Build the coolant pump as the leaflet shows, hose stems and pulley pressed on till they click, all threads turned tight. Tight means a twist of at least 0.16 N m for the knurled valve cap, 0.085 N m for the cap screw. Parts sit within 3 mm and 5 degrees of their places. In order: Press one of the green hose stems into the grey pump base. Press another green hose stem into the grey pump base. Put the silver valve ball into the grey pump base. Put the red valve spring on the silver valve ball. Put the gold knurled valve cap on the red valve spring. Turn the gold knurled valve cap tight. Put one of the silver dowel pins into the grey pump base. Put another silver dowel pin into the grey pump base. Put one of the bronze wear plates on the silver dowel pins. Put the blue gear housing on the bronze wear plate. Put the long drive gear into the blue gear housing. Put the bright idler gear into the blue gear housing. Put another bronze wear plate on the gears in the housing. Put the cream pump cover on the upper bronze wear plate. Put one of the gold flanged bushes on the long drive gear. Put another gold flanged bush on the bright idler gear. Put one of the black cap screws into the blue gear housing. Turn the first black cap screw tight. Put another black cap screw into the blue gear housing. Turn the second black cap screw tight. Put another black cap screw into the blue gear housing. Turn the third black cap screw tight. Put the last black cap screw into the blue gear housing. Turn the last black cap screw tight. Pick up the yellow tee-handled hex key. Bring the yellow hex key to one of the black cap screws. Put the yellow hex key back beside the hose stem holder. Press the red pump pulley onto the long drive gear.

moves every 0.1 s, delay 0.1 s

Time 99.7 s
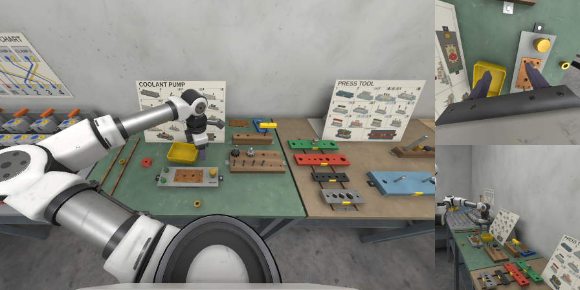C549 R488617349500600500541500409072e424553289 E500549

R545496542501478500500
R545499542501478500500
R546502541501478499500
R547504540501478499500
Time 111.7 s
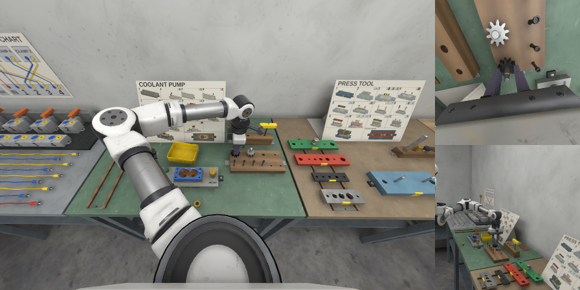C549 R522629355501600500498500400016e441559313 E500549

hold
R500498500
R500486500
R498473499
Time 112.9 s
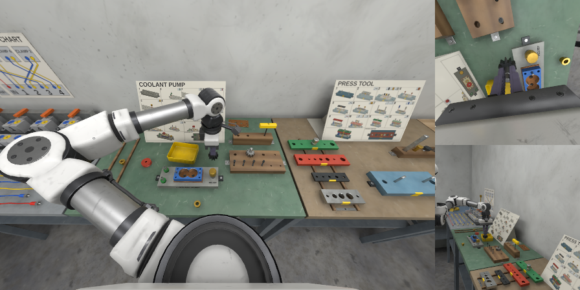C549 R491616339501600501498501400011e418555278 E500549

R451505474
R454506477
R465508482
R477510488
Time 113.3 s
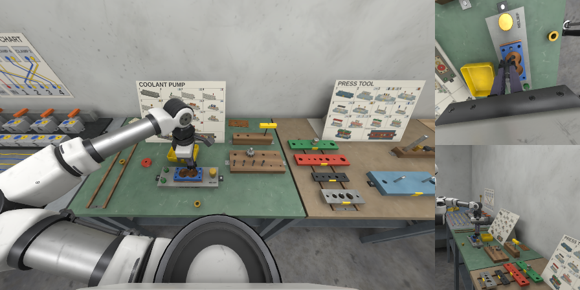C549 R473618330501600501498501400011e413558260 E500549

R488507495
hold
R500499500
hold
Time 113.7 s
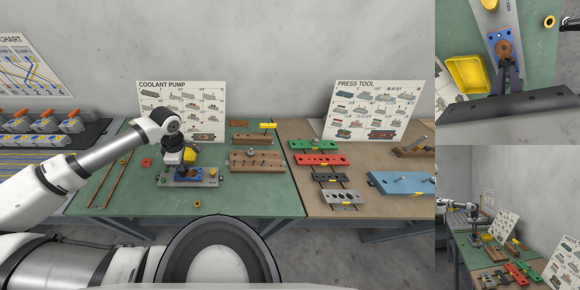C549 R466621326501600500498500400011e412560253 E500549

R500500500500499500500
R500503500
R500506500500499500500
R501509500500499500500
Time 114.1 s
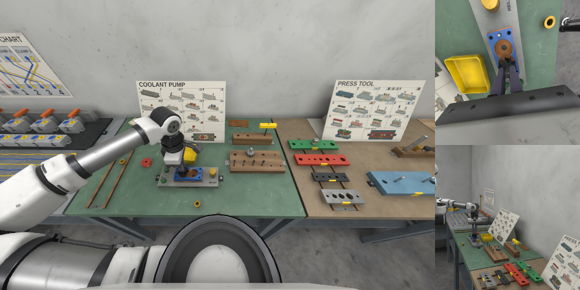C549 R466621326500600500499500400011e412561253 E500549

R501511500
R500511500
R500509500
R500507500
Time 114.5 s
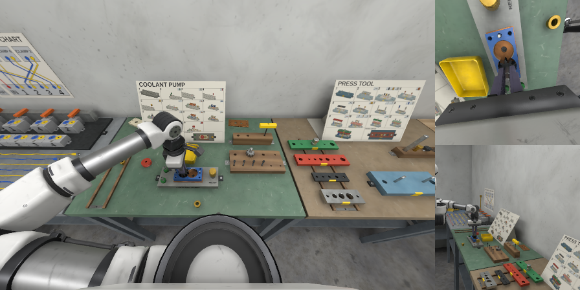C549 R466626326501600500500500400011e411563253 E500549

R500506500
hold
hold
hold
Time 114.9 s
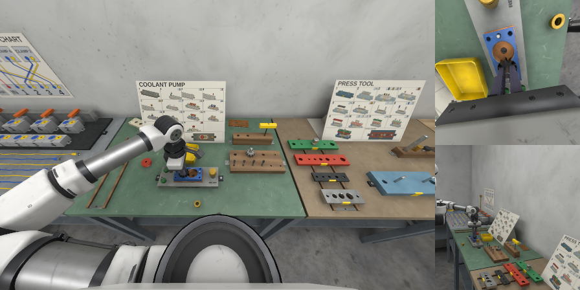C549 R466628327500600500500500400011e411564254 E500549

R500500500500500500513
hold
hold
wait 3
R500495500
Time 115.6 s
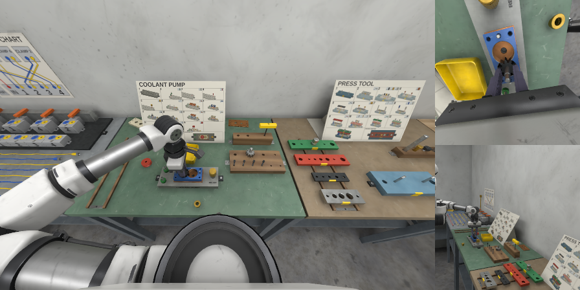C549 R466628327500600500500500400024e411564254 E500549

R500486500
R500477500
R500471500
R509472504500500500504
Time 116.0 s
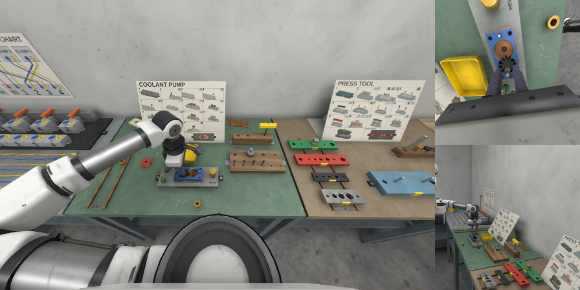C549 R466621327500600500500500400024e412559253 E500549

R525477510
R541485516
R551493520
R556499522
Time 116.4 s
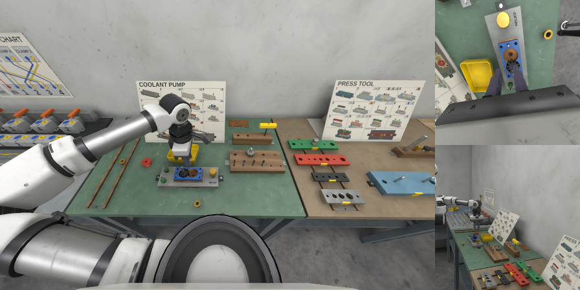C549 R479612331500600500500500400028e416553270 E500549

R557501522
R557503522
R557505522
R557506522
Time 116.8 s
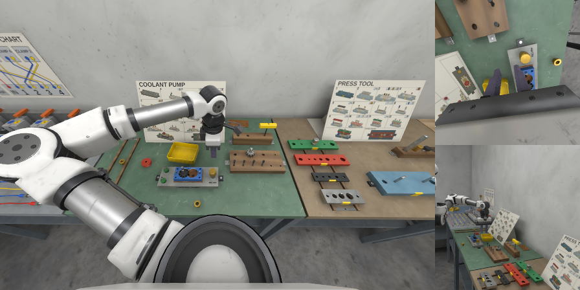C549 R500613340500600500500500400028e425551289 E500549

R557508522
R555510521
R552511520501501500500
R543513517
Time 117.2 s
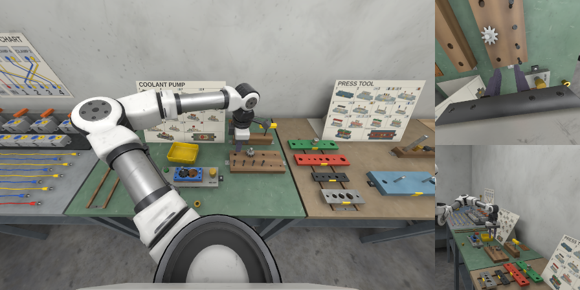C549 R525616349500600500500500400028e442550311 E500549

R531514512
R518511507
R507505503
hold
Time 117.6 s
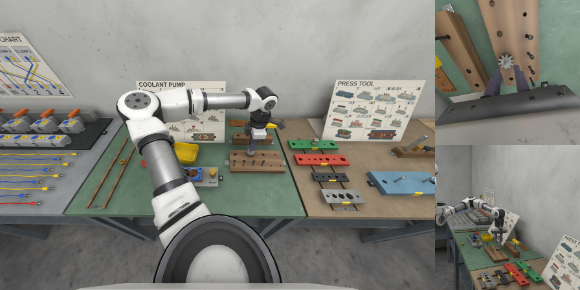C549 R540622354500600500499500400028e455553322 E500549

hold
hold
R500504500
R500509500
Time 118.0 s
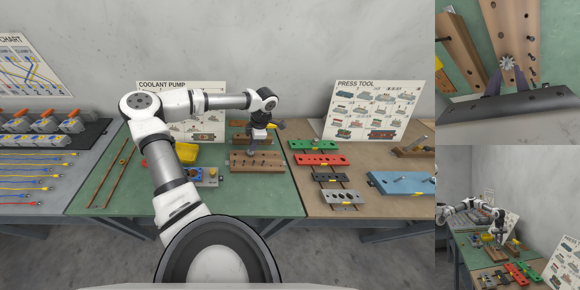C549 R540622355500600500499500400028e455554322 E500549

R499514500499500499500
R500516500
R500513500
R500509500
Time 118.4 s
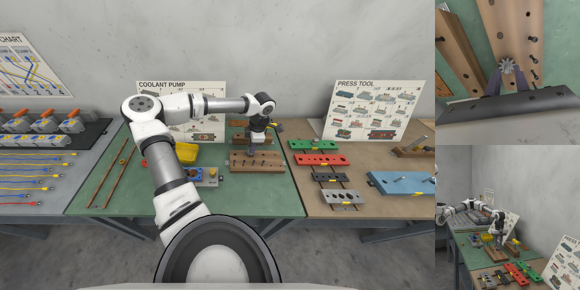C549 R540628355501600499499499400028e455557323 E500549

R500505500
hold
hold
R500500500500501500472
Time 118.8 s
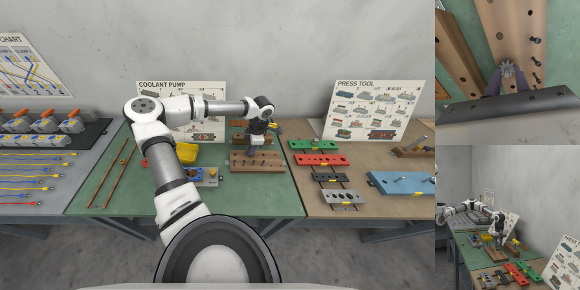C549 R540630355501600499499499400028e455558323 E500549

hold
hold
hold
hold
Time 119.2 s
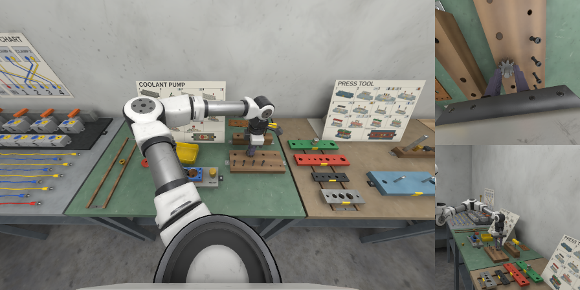C549 R540630355501600499498500400013e455558323 E500549

hold
R500497500
R500485500
R498472499
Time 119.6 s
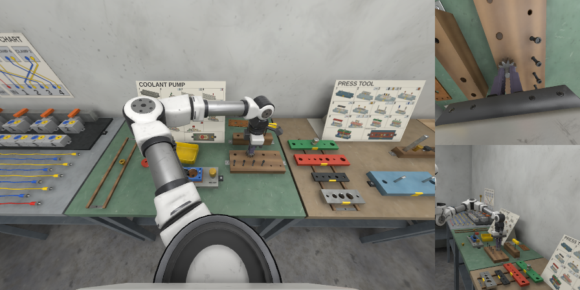C549 R540629355501600499498499400011e455556322 E500549

R487468494
R475472489
R462480483
R453487479
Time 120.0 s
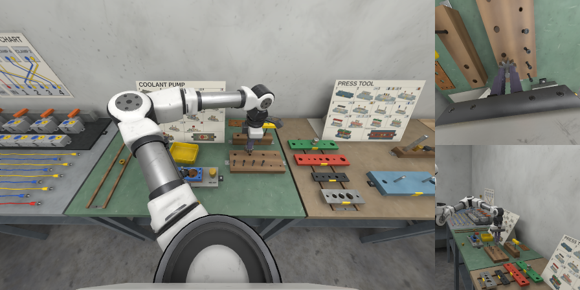C549 R532617351501600500498500400011e445550314 E500549

R449493477
R449497478
R449500478
R448502477e465509451
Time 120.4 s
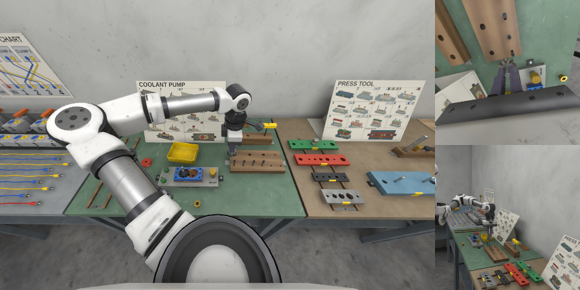C549 R513614343501600500498500400011e432550300 E500549

R449504477
R449506478
R452508479
R456509480
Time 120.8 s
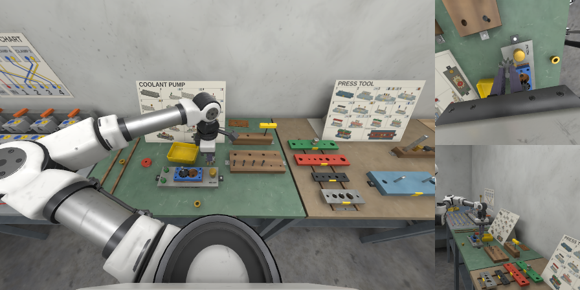C549 R491616333501600500498500400011e418554277 E500549

R466511485
R478511490
R489507495
hold
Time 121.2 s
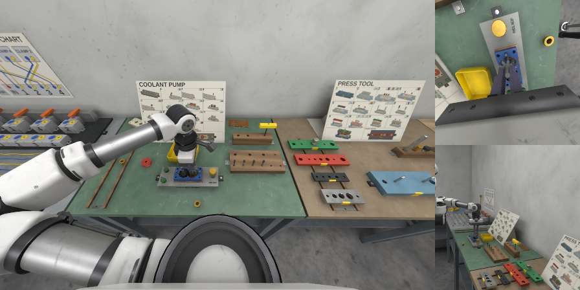C549 R475621326501600500498500400011e413558259 E500549

R500500500
hold
hold
R501503500501499501500
R501506500501498501500
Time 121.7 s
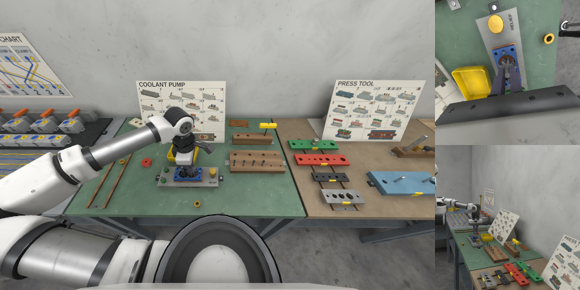C549 R475621326501600500498500400011e413559260 E500549

R500509500
R500512500
R500511500
R500509500
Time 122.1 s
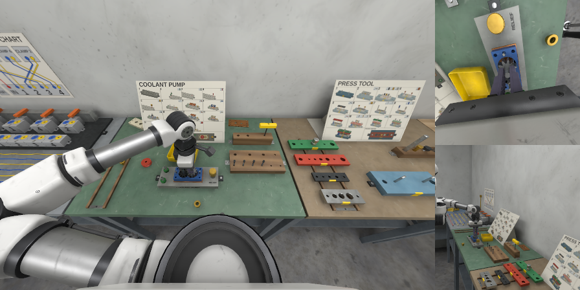C549 R475626326500600501500501400011e412560260 E500549

R500507500
R500506500
R500503500
hold
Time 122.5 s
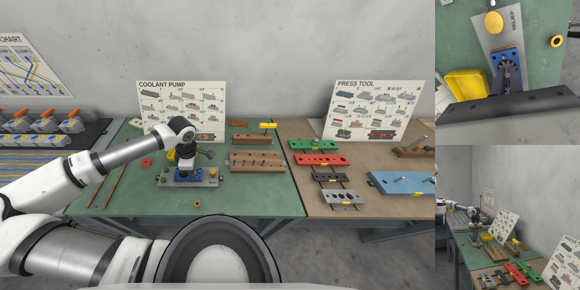C549 R475629326500600501500501400011e412562261 E500549

hold
R500500500500500500513
hold
hold
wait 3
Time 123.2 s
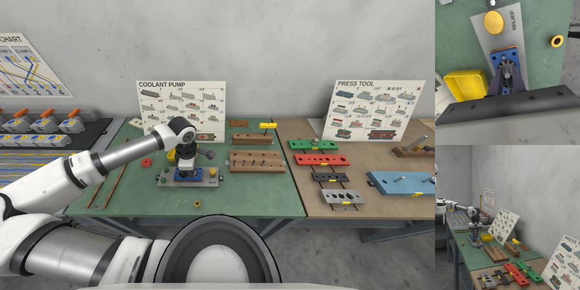C549 R475629326500600500500500400024e412562261 E500549

R500492500
R500477500
R511472503500500500540
R531479509500501500540
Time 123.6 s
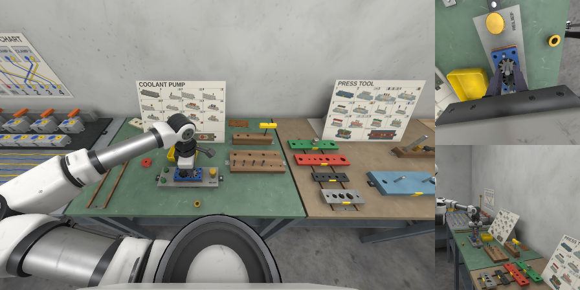C549 R475623326500600501500501400024e413558262 E500549

R545488521500501500540
R550493533500501500540
R549497542500501500540
R546500548500502500540
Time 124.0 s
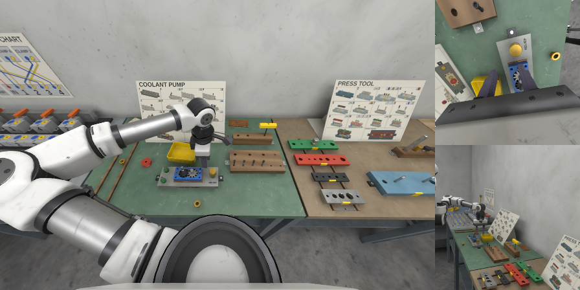C549 R492618335500600500498500400053e419554280 E500549

R542503552500502500528
R538505554
R535507556501501499500
R534509557501502499500
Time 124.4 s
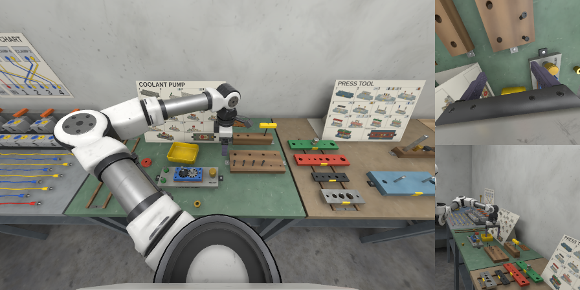C549 R511619356500600500496500400095e435554306 E500549

R532510558
R530512559501501500500
R528513560501501500500
R527515560501502500500
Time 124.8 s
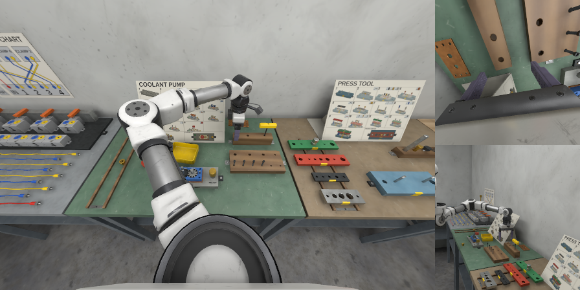C549 R527623384500600500494500400095e460561327 E500549

R525518558
R523520555501502500500
R518521546
R511522532
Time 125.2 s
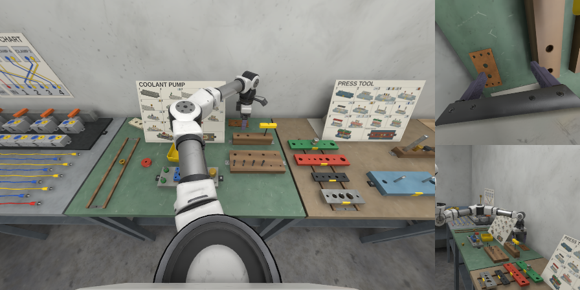C549 R537629406501600499492499400095e480567335 E500549

R504517519502501500500
R500509508
hold
hold
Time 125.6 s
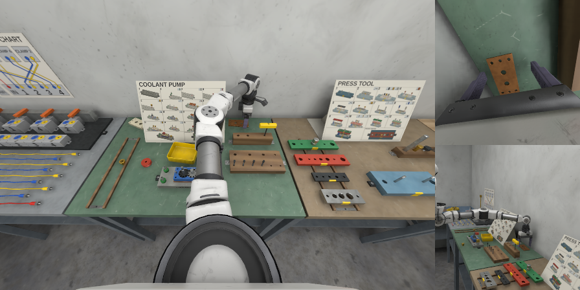C549 R541636415501600500491500400095e493573337 E500549

hold
R499500501
R499501501
R500508500
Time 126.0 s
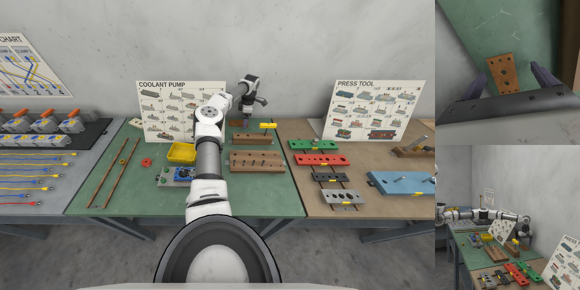C549 R540636415501600501491501400095e492573337 E500549

R500514500499500500500
R500514500
R500511500
R500506500
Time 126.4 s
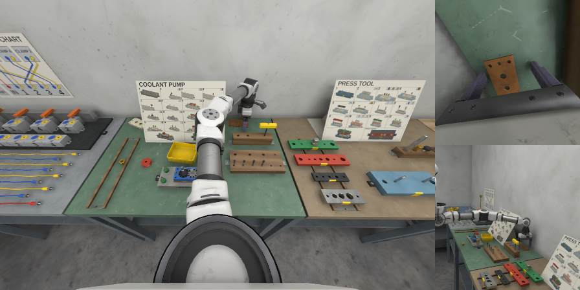C549 R540642415501600500491500400095e493576337 E500549

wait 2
R500500500500500500460
R500500500500500500460
R500500500500500500460
hold
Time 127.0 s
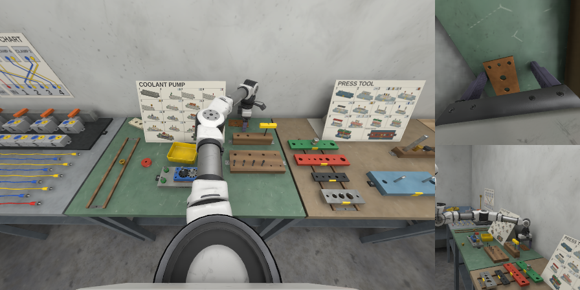C549 R540642415501600500491500400094e493576337 E500549

R500499500500500500460
R500500500500500500460
R500500500500500500460
R500500500500500500490
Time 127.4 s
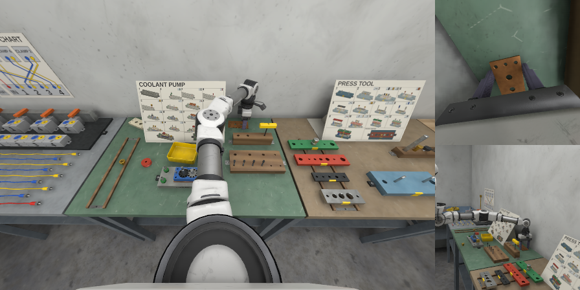C549 R540642415501600500491500400059e494576337 E500549

R500500500500500500490
R500500500500500500490
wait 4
R500496500
R500489500
R500473500
R500460497
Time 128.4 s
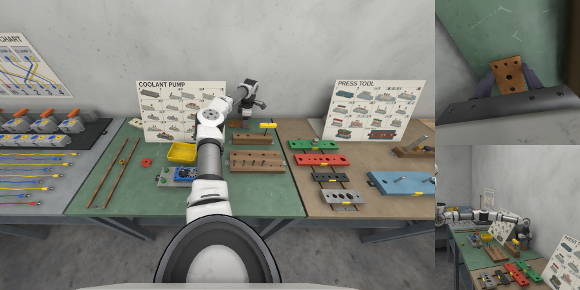C549 R540640415501600500490500400059e493575337 E500549

R499460480
R498468460
R495475448500499500500
R494479443
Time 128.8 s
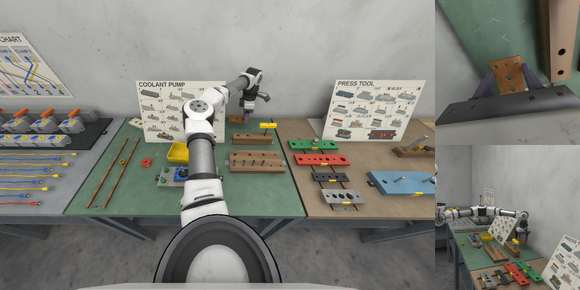C549 R540625406501600501491501400059e483565335 E500549

R492482440499499500500
R490485440
R487488440499499501500
R484490440499498501500
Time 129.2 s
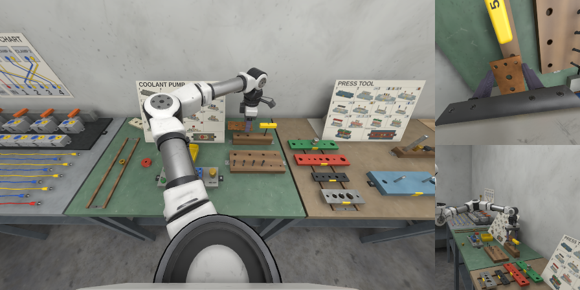C549 R537617382501600501492501400059e462557327 E500549

R479491442
R475493443499499500500
R470495446
R465497449499499500500e459499462
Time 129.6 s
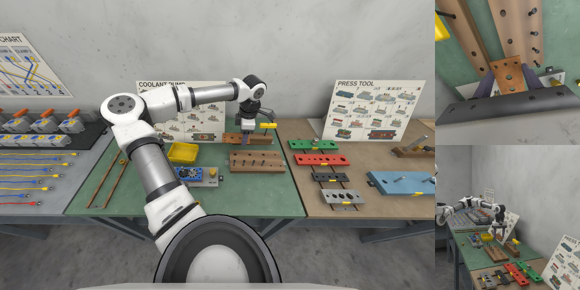C549 R526614353500600501494501400059e442551311 E500549

R460498453499498500500
R455500458
R449502465499499500500
R445504472499499500500
